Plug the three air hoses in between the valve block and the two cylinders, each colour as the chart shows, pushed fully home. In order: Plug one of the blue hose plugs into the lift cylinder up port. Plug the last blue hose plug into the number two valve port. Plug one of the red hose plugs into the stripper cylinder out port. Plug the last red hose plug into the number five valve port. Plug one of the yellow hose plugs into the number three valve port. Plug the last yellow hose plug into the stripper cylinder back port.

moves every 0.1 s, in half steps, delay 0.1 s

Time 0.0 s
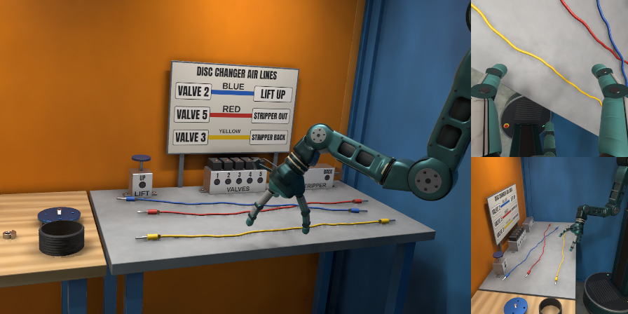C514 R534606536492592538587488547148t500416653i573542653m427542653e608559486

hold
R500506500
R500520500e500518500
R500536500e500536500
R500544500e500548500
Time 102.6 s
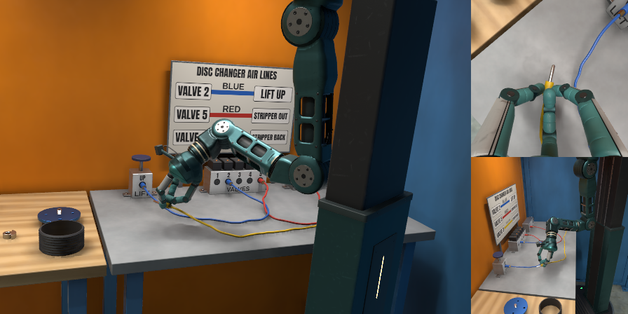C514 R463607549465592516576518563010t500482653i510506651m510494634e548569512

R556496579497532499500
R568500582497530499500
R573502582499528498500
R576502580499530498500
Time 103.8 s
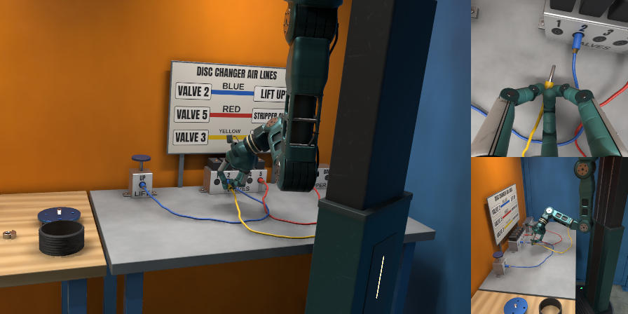C514 R508608598482593533598519500010t500482653i509505651m510494634e538570515

R555508569499526498500
R532514560501518497500
R513514543
R505512527500504500500
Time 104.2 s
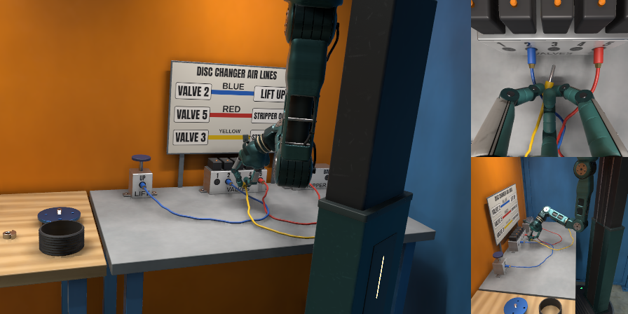C514 R516610610487593534597518487010t500482653i509505651m510494634e538570523

R500508513
R499504507
R499502503502500499500
hold
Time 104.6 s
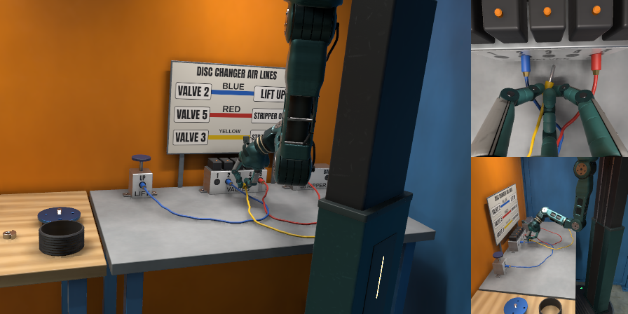C514 R516611612487593534597518486010t500482653i509505651m510494634e538570525

hold
hold
R498498501500490500500
R496498502500482500500
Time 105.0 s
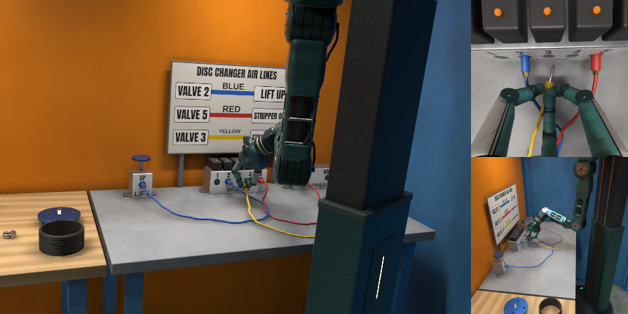C514 R516611612487593534598518488010t500482653i509505651m510494634e538570525

R496500502500484500500
R498502501498490501500
R498500501
R500498500500496500500
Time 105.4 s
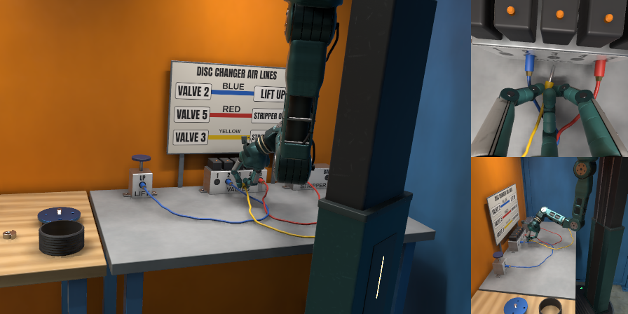C514 R515611613483593533598519497010t500482653i509505651m510494634e538570528

R499500498500498500500
hold
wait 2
R496500506
R494500510
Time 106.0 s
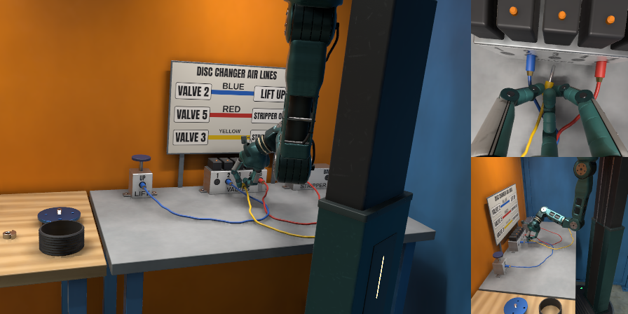C514 R515611613483593533598519497010t500482653i509505651m510494634e538570528

R493500513
R495500512
R496498511
R496498511
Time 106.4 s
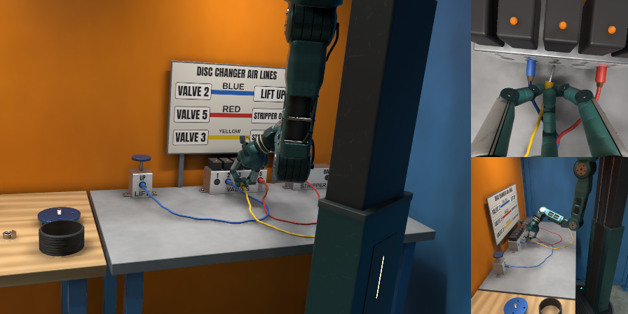C514 R514611615483593533598519497010t500482653i509505651m510494634e538570531

hold
R497500504
hold
hold
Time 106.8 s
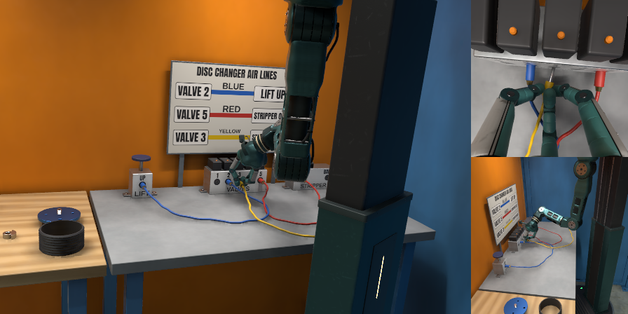C514 R514611616483593533598519497010t500482653i509505651m510494634e538570532

hold
R502500504
R505500506
R505500509
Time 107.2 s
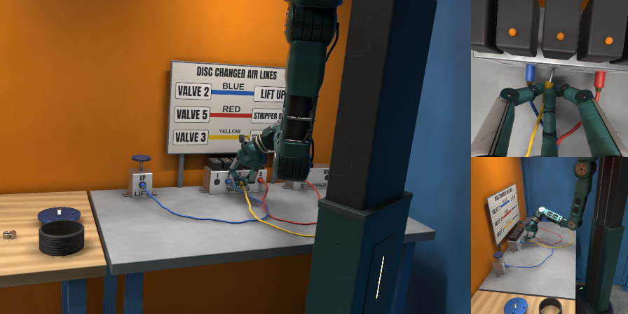C514 R514611617483593533598519497010t500482653i509505651m510494634e538569532

R503500510
R499500512
R497500513
R496498513
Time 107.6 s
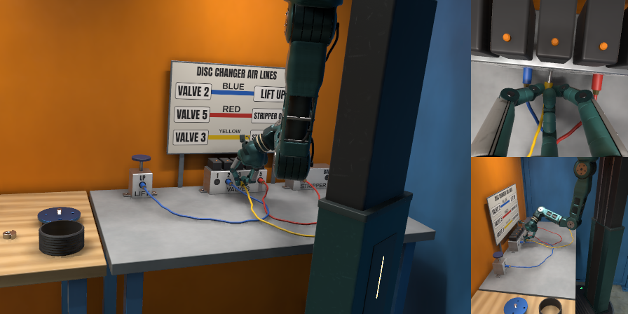C514 R514611618483593532598519498010t500482653i509505651m510494634e539569534

R495498516
hold
Rt500507499i506504503
Rt500510498i510506504
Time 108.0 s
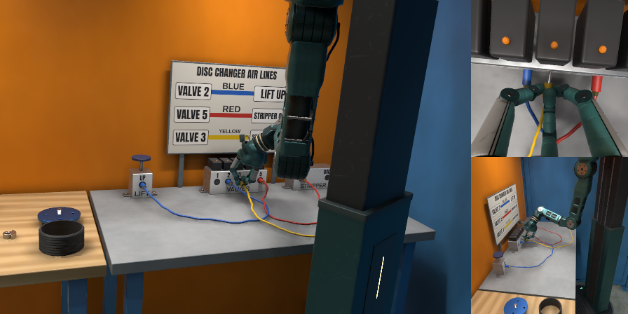C514 R514611619483593532598519497010t500482653i509505651m510494634e539569535

Rt500513497i513507505
Rt500500499i513507502
Rt500486500i509505499
Rt500489498i502501498
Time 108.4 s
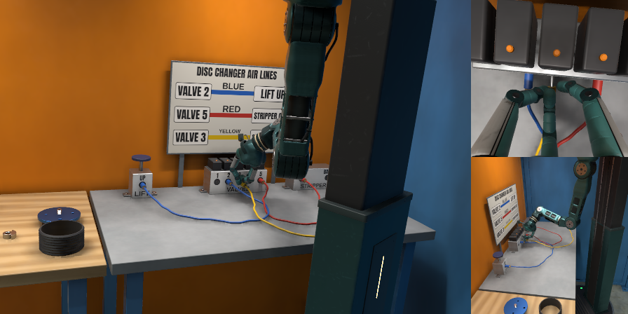C514 R513611620483593533598519498019t500486652i523513655m510494634e538569535

Rt500489497i496498498
Rt500495500i495497499
Rt500498502
Rt500502503
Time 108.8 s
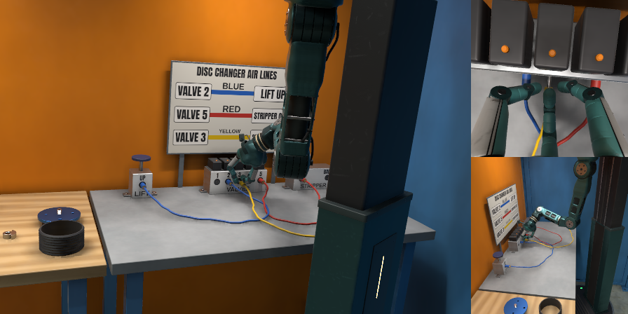C514 R514611620483593533598519497023t500475651i520511653m510494634e538569536

Rt500503501
hold
hold
R504504487
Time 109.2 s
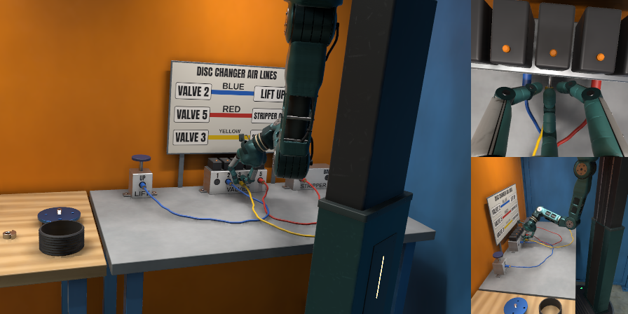C514 R514611620483593533598519497021t500478653i519511653m510494634e538569535

R509506473
R509506469
R508504476
R504504487
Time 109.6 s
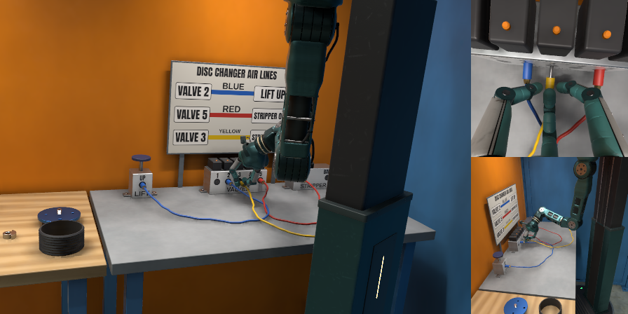C514 R515612615483593533598519497021t500478652i519511653m510494634e539570530

R504502494
hold
hold
hold
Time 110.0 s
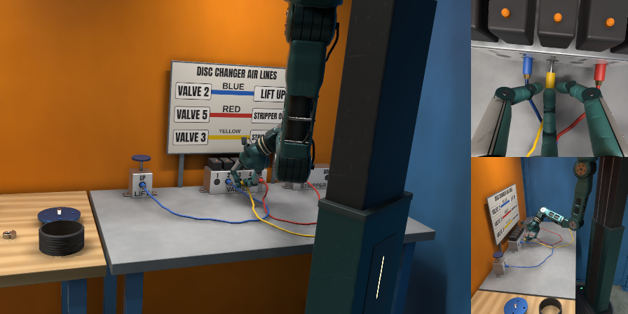C514 R516613614483593533598519497021t500478652i519511653m510494634e539570530

R502502495
R503504492
R503504492
hold
hold
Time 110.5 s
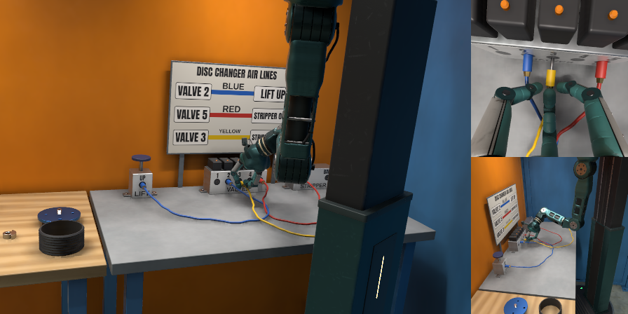C514 R516613613483593533598519497021t500478652i519511653m510494634e539570528

hold
Rt500512500i491495500
hold
Ri491495500
hold
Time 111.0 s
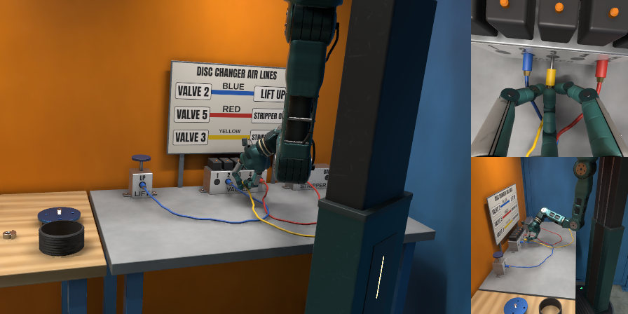C514 R516613613483593533598519497009t500488653i513507653m510494634e539570528

Rt500503500i495497499
Rt500504499i493496497
Rt500506498i491495496
Rt500506497i489494494
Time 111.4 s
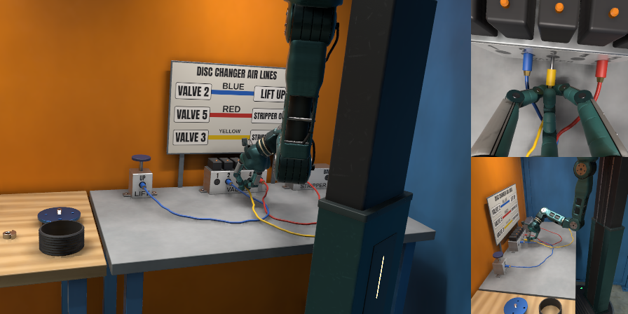C514 R516613613483593533598519497007t500489654i511506654m510494634e539570528

Rt500507496i487493493
Rt500507495i486492492
hold
hold
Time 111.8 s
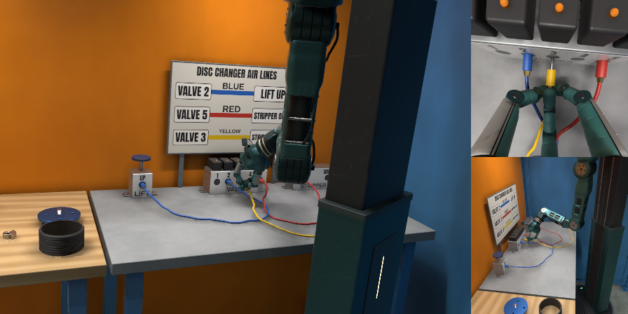C514 R516613613483593533598519497005t500489652i510506653m510494634e539570528

hold
R498500505
R496500511
R495498512
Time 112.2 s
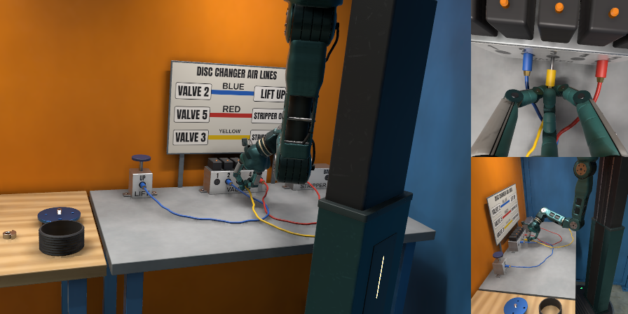C514 R516613613483593533598519497005t500489652i509505653m510494634e539570529

R496494511t500501501i500500499
R496494511
R497494513t500502502
R496494513t500504500
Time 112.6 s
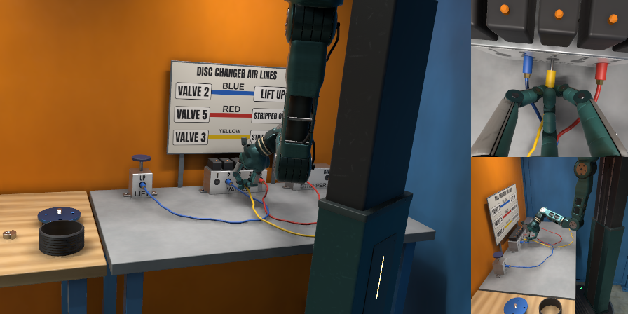C514 R516613614483593532598519497006t500488653i509505652m510494634e539570530

Rt500505499
R495494512t500506497i499500501
R494494514
R494494519
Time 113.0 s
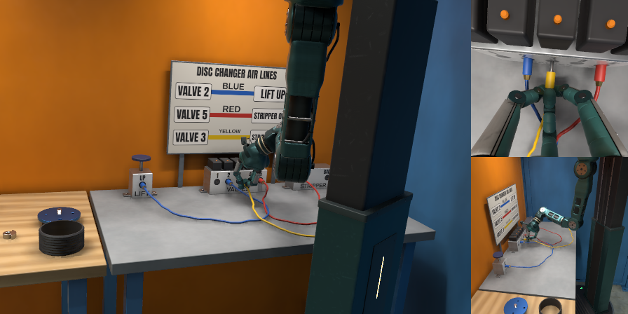C514 R515613615483593532598518497005t500489654i509505652m509495634e539570531

R491494522
R489494528t500501497i501500500
R488496529t500501496
R488494530t500501494
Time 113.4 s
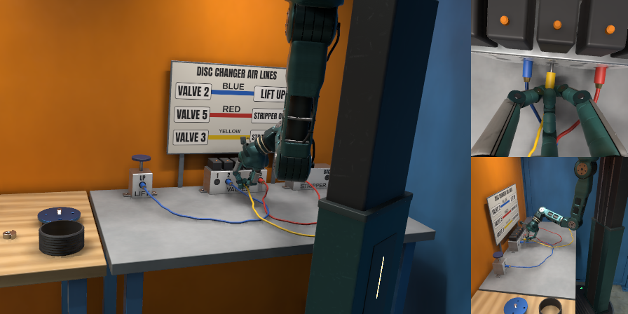C514 R515613616484594531598518497005t500489653i508505652m509495634e539569533

R487492531t500503495i503501501
R487490536t500505497i504502502
R484490539t500507499i506503503
Rt500503503i502501502
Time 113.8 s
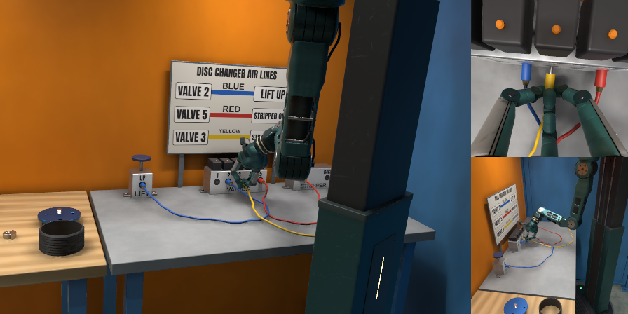C514 R515613617484594530598518497005t500488650i507504651m510494633e538569535

Rt500505504i503502503
R492492520t500506503i503502503
R497492504t500507500i504502503
R500494496t500507497i504502502
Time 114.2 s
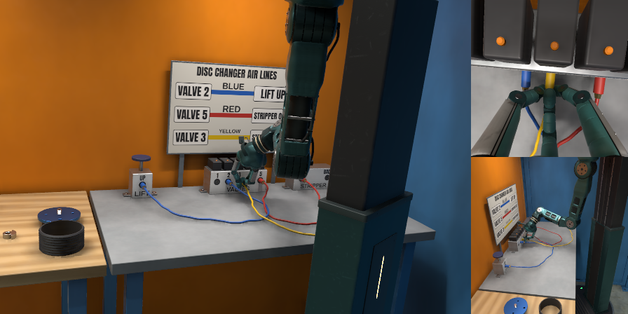C514 R514613619484594531598518497005t500490656i509505654m510494634e538569535

R503496492t500502495i502501500
R503498492
R504498494t500498497i496498497
Rt500498497i492496495
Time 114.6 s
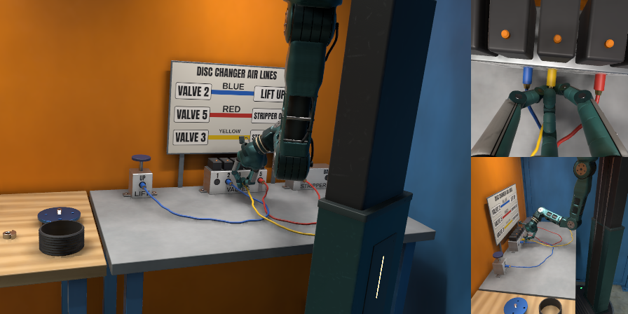C514 R514613618483593533598519497007t500490653i513507655m510494634e538569533

Rt500498497i490494493
Rt500500498i489494493
Rt500503500i489494493
Rt500495500i505503499
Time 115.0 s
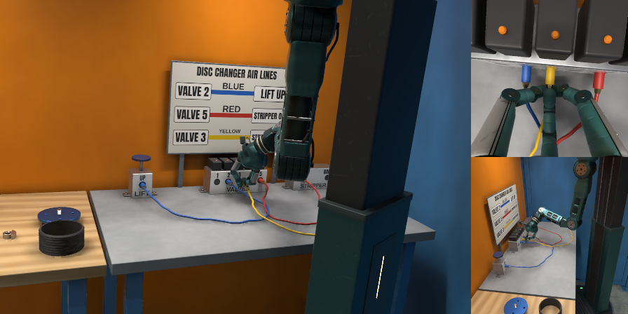C514 R515613617483593533598519497006t500488651i508505651m510494634e539569533

Rt500489499i509505499
Rt500489497
Rt500495500i509505499
Rt500500502i507504501
